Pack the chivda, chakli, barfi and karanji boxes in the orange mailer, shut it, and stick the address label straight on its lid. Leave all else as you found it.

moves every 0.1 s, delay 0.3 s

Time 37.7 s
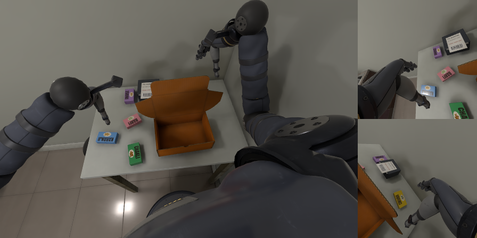C558 R529593370500600500451500587096t515488623i521606624m504606625r487607622l472604602e570611316 L432612332500600500549500413096t515512623i521394624m504394625r487393622l472396602e390587254 E470557

hold
R500497500 L500497500
R500491500e500491500 L500491500e500491500
R500482500e500482499 L500482500e500482500
R500476499e500477500 L500476499e500477500
R500474499e499476503 L500474499e500477501
R500476500e500477503 L500475500e500478501
R500479500e500479501 L500479500e500479501
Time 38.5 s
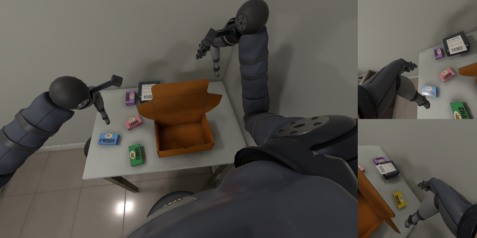C558 R529592370500600500451500587096t515488623i521606624m504606625r487607622l472604602e569610317 L432612332500600500549500413096t515512623i521394624m504394625r487393622l472396602e390587254 E470557

R500482500e500481498 L500483500e500481499
R500488500e501485495 L500488500e500484498
hold
hold
hold
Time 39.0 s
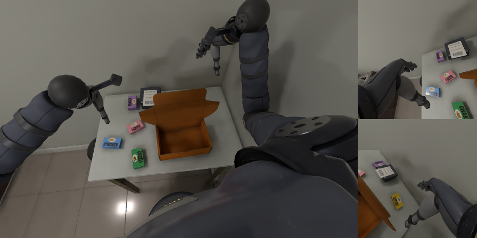C558 R529593370500600500451500587096t515488623i521606624m504606625r487607622l472604602e569611317 L432612332500600500549500413096t515512623i521394624m504394625r487393622l472396602e390587254 E470557

hold
hold
R488505493510494507500t500506501i500494501m500493500r500493500l500495503e515512478 L485518492499495498500t500494501i500506501m500507500r500507500l500505503
R475510486520487515500t500512501i500488501m500488500r500488500l500491505e527522455 L470538485497490496500i500507501m500501500r500506500l500504502
R464507474519483517500t500512501i500487501m500488500r500488500e515526452 L465546481497489496500t500488503i500507502m500505500r500507500l500505503
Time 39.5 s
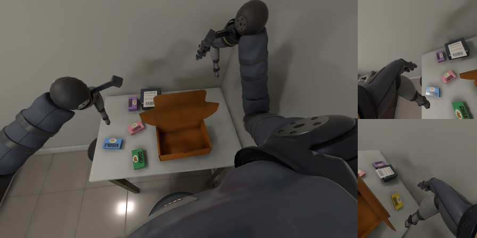C558 R529593370500600500451500587096t515488623i521606624m504606625r487607622l472604602e570611316 L432612332500600500549500413096t515512623i521394624m504394625r487393622l472396602e390587254 E470557

R500497499501500501500t500513500i500488500m500488500r500488500l501490504 L505493501501502501500t500496500i500503500m500503500r500502500
R500500500t500512500i500489500m500488500r500488500l501490503 Lt500496500i500504500m500505500r500505500l500503501
Rt500512500i500489500m500488500r500488500l501491502 Li500502499m500505500r500505500
Rt500503500i500499500m500499500r500494500 Lt500499499i500502499m500505500r500504500
Rt500505500i500499500m500500499r500495500l500495500 Lt500490501i500504501m500503500
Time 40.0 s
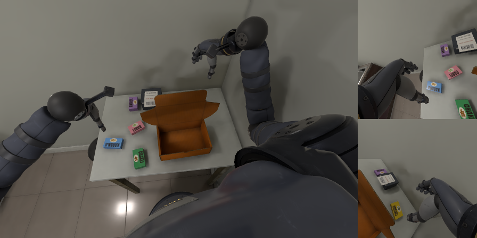C558 R525595368491599512445485582068t515505624i521588626m504589625r488589622l473591608e574615310 L427619329502600499554498416085t515502625i521404626m504400625r488401622l472402606e389590249 E470557

Rt500508500i500497500m500499500 Lt500476500i500513501m500506500
Rt501518498i500491499m500494499 Lt500501500i501500500m500501500l500502501
Rt500499500i500499500m500499501 Li500496499
Rt500496500i500499500m500497500 B500500508
B500500523
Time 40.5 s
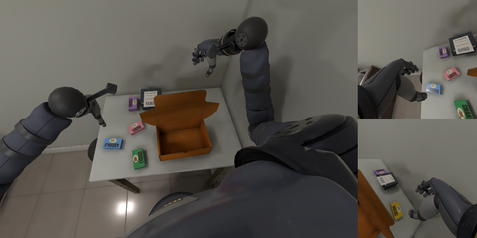C558 R525595368491599512445485582048t515518624i521580625m504583625r488580622l473582609e574615309 L427619329502600498554498416061t515486625i521413626m504407625r488405622l472405607e389590249 E470557

R498500499m500497500 Ll500499500 B500500541
L497500498 B500500553
R497499499 L497500498500499499500l500498499 B500500554
B500500545
L502500500500500500500 B500500527
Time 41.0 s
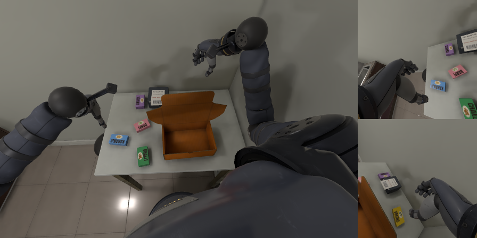C558 R524595368491599511445485582050t515515624i521579625m504580625r488580622l473582609e575615307 L427619329502600498554498416079t515500625i521405625m504406625r488405622l472405607e389590251 E470557

hold
R504500501 L504499501
hold
L500500501
R499500499
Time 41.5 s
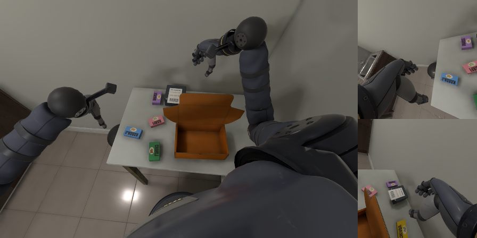C558 R524595368491599511445486582050t515515624i521579625m504579625r488580622l473582609e574615309 L427619329502600498554497416079t515500625i521405625m504406625r488405622l473408608e388590248 E470557

R499500499
hold
hold
hold
hold
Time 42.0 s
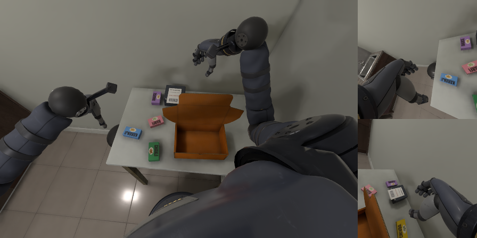C558 R525595368491599511445485582050t515515624i521579625m504579625r488580622l473582609e574615309 L427619329502600498554497416079t515500625i521405625m504406625r488405622l473408608e389590249 E470557

R483500488507491505500 L484519490499496498500
R467501477513483509500 L468539481498492496500
R461502471514480512500 L461546476498491495500
R461501471514480513500 L461545476498491495500
R462502473513480514500e487520462 L462546477498490495500e491506464
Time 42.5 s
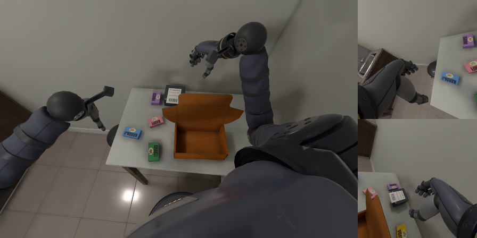C558 R517595363482597519437474573050t515515624i521579625m504579625r488580622l473582609e572619303 L420628325505600497559494420080t515500625i521405625m504406625r488405622l473408608e386593241 E470557

R463503474512481515500e486517462 L466542480498491496500
R463503473512482516500e487515461 L479526487499495498500
R463501470512483516500e488512462
R464500468511486515500e499506467
R465500467510488515500e507502471
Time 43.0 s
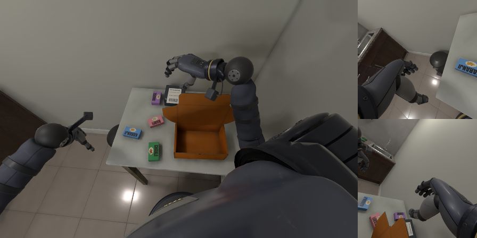C558 R497596351453583529427444540050t515515624i521579625m504579625r488580622l473582609e567628287 L403649315514599495570486430080t515500625i521405625m504406625r488405622l473408608e383596226 E470557

R467499466510489514500e511500475
R468498464510491513500e509499479
R468496462510494512500e503501478
R471494464509496510500e505500485
R483495477506498506500e507498495
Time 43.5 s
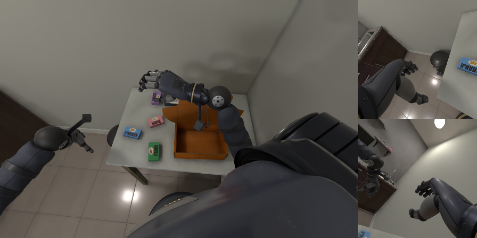C558 R474594331424558530441419507050t515515624i521579625m504579625r488580622l473582609e568631268 L402649314514599495570487430080t515500625i521405625m504406625r488405622l473408608e382596224 E470557

L500500500
hold
hold
hold
R499500499
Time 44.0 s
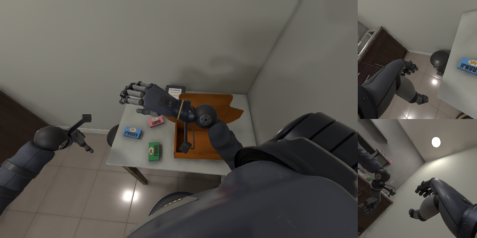C558 R466592321418547532449414497050t515515624i521579625m504579625r488580622l473582609e569630264 L403649315514599495570487430080t515500625i521405625m504406625r488405622l473408608e382596224 E470557

B504500499
B515500497
B530500493
B544500490
B552499488
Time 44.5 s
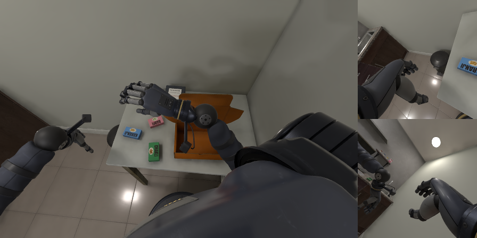C558 R466592321418547532449414497050t515515624i521579625m504579625r488580622l473582609e569630264 L402649315514599495570487430080t515500625i521405625m504406625r488405622l473408608e382596224 E470557

B555499487
B553499489
B545500491
B532500494
L501498497500499500500 B516500496
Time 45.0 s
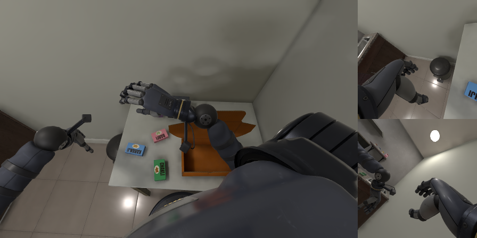C558 R466592320418547532449414497050t515515624i521579625m504579625r488580622l473582609e571630260 L403650314514599495570487430080t515500625i521405625m504406625r488405622l473408608e385596220 E470557

B504500496
B499500492
B499500484
B500500476
R500502504 L500502504 B500500468
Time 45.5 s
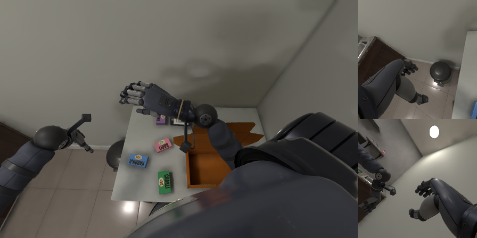C558 R466592321418547532449414497050t515515624i521579625m504579625r488580622l473582609e569630264 L402649315514599495570486430080t515500625i521405625m504406625r488405622l473408608e382596225 E470557

R500501503 B500500461
L501499500500501500500 B500500455
B500500449
B500500443
L500501501 B500500437
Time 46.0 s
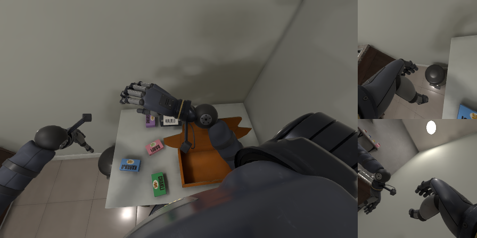C558 R466592321418547532449414497050t515515624i521579625m504579625r488580622l473582609e570630264 L403649315514599495570486430080t515500625i521405625m504406625r488405622l473408608e383596224 E470557

R500500501 B500500432
R501500501 L501500501 B500500428
B500500424
B500500422
B500500420
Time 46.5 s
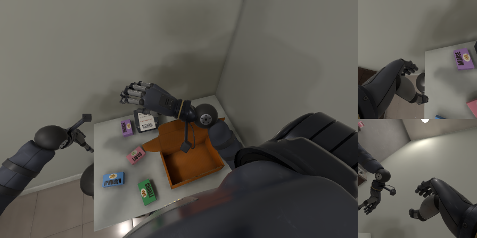C558 R467592321418547532449414497050t515515624i521579625m504579625r488580622l473582609e570630264 L403649315514599495570486430080t515500625i521405625m504406625r488405622l473408608e383596224 E470557

B500500418
B500500417
B500500418
B500500419
R501500499 B500500420
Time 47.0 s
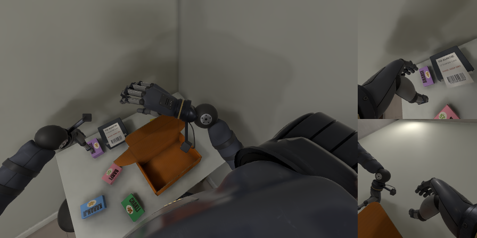C558 R467592321418547532449414497050t515515624i521579625m504579625r488580622l473582609e570630264 L403649315514599495570486430080t515500625i521405625m504406625r488405622l473408608e383596225 E470557

B500500423
B500500427
B500500430
B500500434
B500500440
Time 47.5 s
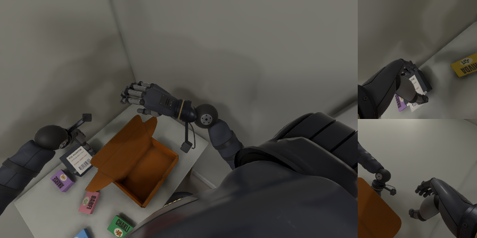C558 R467592321418547532449414497050t515515624i521579625m504579625r488580622l473582609e570630264 L403649315514599495570486430080t515500625i521405625m504406625r488405622l473408608e383596225 E470557

L500500499 B500500446
B500500452
B500500459
R499500499 B500500466
B500500473
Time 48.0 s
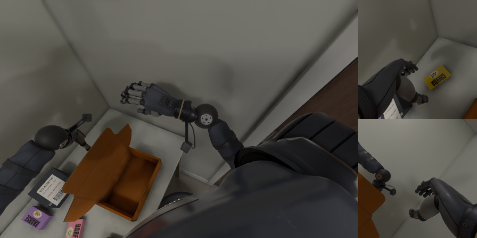C558 R467592321418547532449414497050t515515624i521579625m504579625r488580622l473582609e570630264 L403649315514599495570486430080t515500625i521405625m504406625r488405622l473408608e382596224 E470557

R499499500 L499500499 B500500480
B500500488
R499500500 L499500499
hold
hold
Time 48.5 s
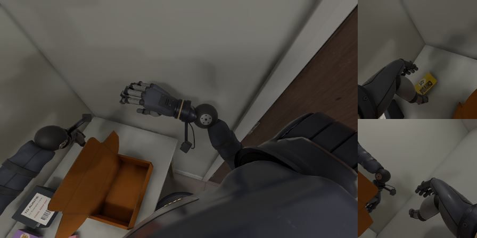C558 R466592321418547532449414497050t515515624i521579625m504579625r488580622l473582609e569630264 L402649315514599495570486430080t515500625i521405625m504406625r488405622l473408608e382596224 E470557

hold
hold
E503500
E521500
E551500
E582500
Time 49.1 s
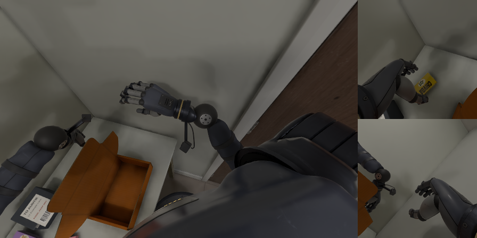C558 R466592321418547532449414497050t515515624i521579625m504579625r488580622l473582609e569630264 L403649315514599495570486429080t515500625i521405625m504406625r488405622l473408608e382596224 E470557

E599500
E597500
E574500
hold
hold
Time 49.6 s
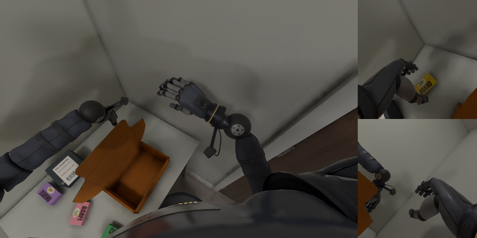C558 R503592327437547561452414517050t515515624i521579625m504579625r488580622l473582609e576630235 L442649346511599490537486408080t515500625i521405625m504406625r488405622l473408608e389596271 E493557

hold
hold
hold
hold
hold
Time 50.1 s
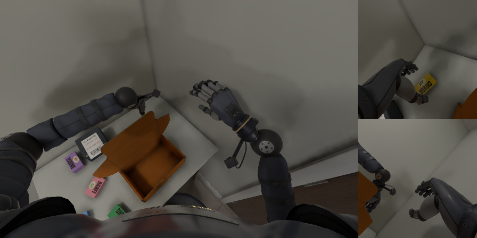C558 R517592326446547570455414524050t515515624i521579625m504579625r488580622l473582609e576630224 L460649354509599488523486404080t515500625i521405625m504406625r488405622l473408608e395596287 E502557

L493523501501497503500t500503500i500498500m500497500r500498500l499495498
L486546503503493505500
L485554503503493505500m500498500r500498500
L487549503503494504500
L492531501502496503500
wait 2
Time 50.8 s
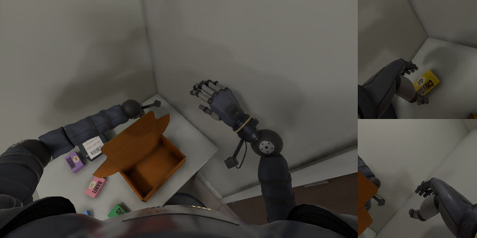C558 R518592326446547570455414524050t515515624i521579625m504579625r488580622l473582609e576630224 L454670355503600492533492406085t515503624i521404625m504403625r488403622l472404607e400604283 E502557

hold
L500509500t500496500i500505500m500504500r500504500l500504502e501500501
L500517500t500495500i500506500m500505500r500505500l500505502
L500517500m500505500r500505500
L500513499t500496500i500506500m500505500r500505500l500503501
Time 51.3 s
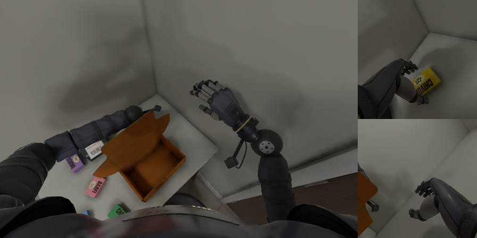C558 R517592326446547570455414524050t515515624i521579625m504579625r488580622l473582609e576630224 L453673356502600493534493406085t515503625i521404625m504403625r488403622l472404607e401605283 E502557

L501508499t500496500i500506500m500505500r500505500l500507501
L500505500t500496500i500506500m500505500r500505500
Lt500496500i500506500m500505500r500505500l500506500
Lt500496500i500505500m500505500r500505500l500504500
Lt500496500i500505500m500505500r500505500l500505500
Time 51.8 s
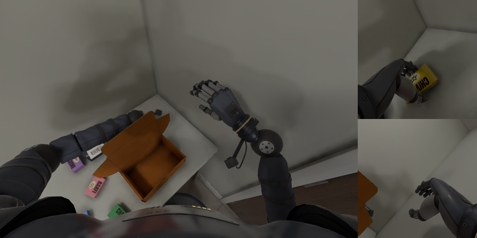C558 R517592326446547570455414524050t515515624i521579625m504579625r488580622l473582609e576630224 L453681355502600493534493406067t515496625i521414625m504412625r488412622l472414609e403607283 E502557

Lt500496500i500501500m500505500r500505500l500505500
Lt500501500m500505500r500505500l500505500
Lm500505500r500505500l500505500
Lt500499500m499500500r500504500l500501500
L500499500t500489500i500505500m500501500l500499500
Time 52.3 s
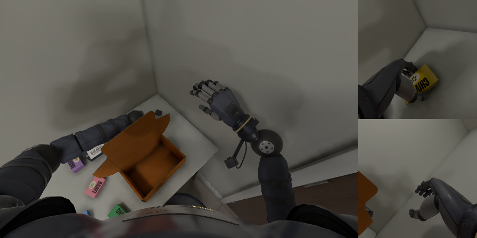C558 R517592326446547570455414524050t515515624i521579625m504579625r488580622l473582609e576630224 L453681355502600493534493406059t515493625i521418625m504419625r488420622l472422609e403607283 E502557

L500494500t501480498i500509499m500502499
L499486500500501499500t501476497i500511499m501505499r500501500
L494473499500508498500i500512499r500504499
L487463498500516496500t500478497i500515498m500509498l500502500
L475466495500523494500e457465487
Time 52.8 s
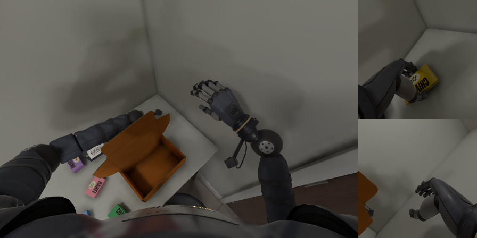C558 R517592326446547570455414524050t515515624i521579625m504579625r488580622l473582609e576630224 L453678355503600493533493406056t516490624i521418625m504420625r488422622l472422609e402606283 E502557

L466474490500527494500e454459481
L463476485501529493500e456456476
L466475481501529493500
L471473481501526493500
L476473483501524492500
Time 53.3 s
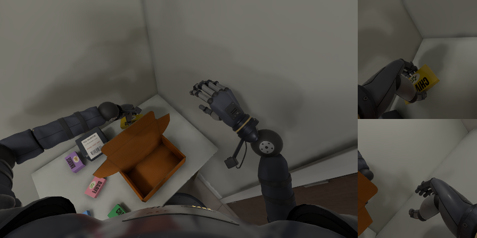C558 R518592326446547570455414524050t515515624i521579625m504579625r488580622l473582609e576630224 L439662351509599491490492401055t516490624i521419625m504421625r488423621l472424609e380588275 E502557

L484479488501518494500
L492490495501508497500
hold
hold
L501500500
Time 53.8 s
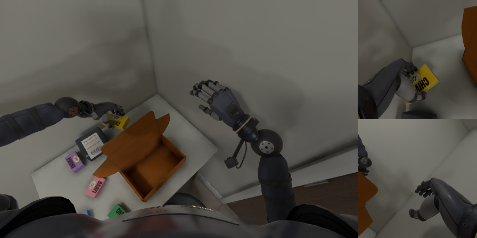C558 R518592326446547570455414524050t515515624i521579625m504579625r488580622l473582609e576630224 L429650344515598489455497411055t516490624i521419625m504421625r488423621l472424609e370572266 E502557

hold
hold
hold
L501500500
hold
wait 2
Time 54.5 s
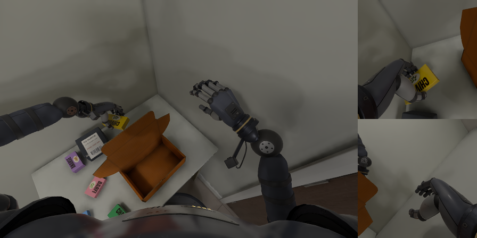C558 R517592326446547570455414524050t515515624i521579625m504579625r488580622l473582609e576630224 L429651344515598489455497411055t516490624i521419625m504421625r488423621l472424609e370572266 E502557

B497500502
B487500510
B472499521
R499498495 L499497495 B459499532
B449498538
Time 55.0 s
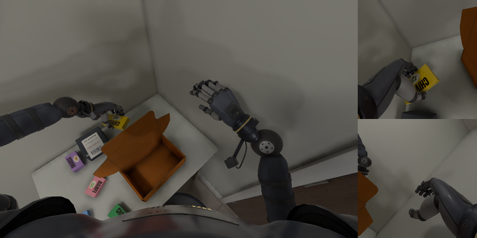C558 R517593326446548570455414524050t515515624i521579625m504579625r488580622l473582609e576630222 L429651343515598489455497411055t516490624i521419625m504421625r488423621l472424609e370572264 E502557

L499497495 B443498542
R500499498 B441498544
B443498542
L501500501 B449498539
B459499531
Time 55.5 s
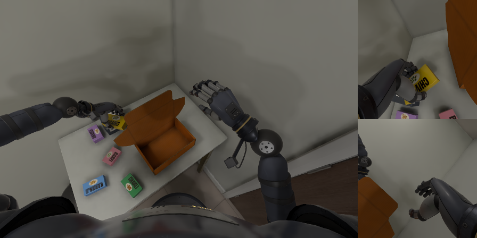C558 R517592326446547570455414524050t515515624i521579625m504579625r488580622l473582609e577630227 L429651344516598489455497411055t516490624i521419625m504421625r488423621l472424609e371572272 E502557

Lt499477497i499514499m501507499 B471499521
R502502504 L502501504 B485500511
hold
L502502505
hold
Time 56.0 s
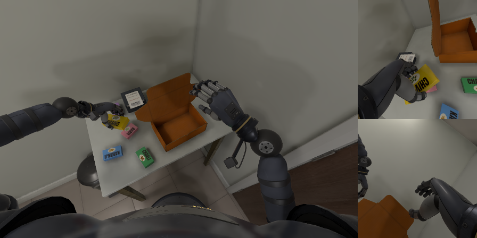C557 R517592327447547570455414523050t515515624i521579625m504579625r488580622l473582609e576631226 L429650344516598490455498411055t515490624i521419625m504421625r487423621l472424609e370572269 E502557

hold
R500498496
hold
hold
hold
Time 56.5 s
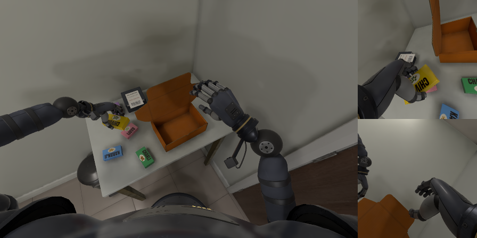C558 R517592326446547570455414524050t515515624i521579625m504579625r488580622l473582609e576630224 L429651344515598489455497411055t515490624i521419626m504421625r487423621l472424609e370572266 E502557

hold
R502500502499500500500 L502499496500501500500
R512501516494501499500 L515500477502505501500
R522503533489503498500 L529501457505509502500
R528503541485504498500 L537501451505511502500
